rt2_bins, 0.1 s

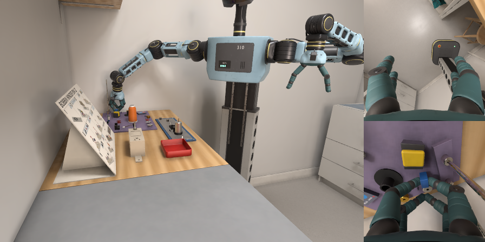R 252 -711 50, -18 -26 -95, 45 -88 16, 7, tips 18 -12 130, 19 12 130, -19 6 127, -19 -4 127. L 286 359 293, 0 0 -100, 0 -100 0, 112, tips 19 66 131, 19 -66 131, -19 -66 131, -19 66 131. Base. Camera 1278 377 406, -83 -48 -29, -51 86 2

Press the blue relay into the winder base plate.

0 126 130 136 128 128 128 255 128 128 128 128 128 128 128 128 128 128 128 128 128 128 128 128 128 128 0 128 128 128 128 128 128 128 128 128 128 128 128 128 128 128
